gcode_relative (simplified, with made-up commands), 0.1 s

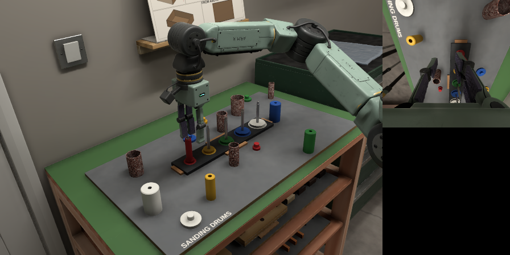R 629 264 151, 1 0 -100, 100 0 1, 39. Base. Camera 44 733 579, 69 -54 -48, -65 -76 -7

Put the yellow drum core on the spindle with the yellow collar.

G91 G1 X-19.6 Y7.4 Z-4.6
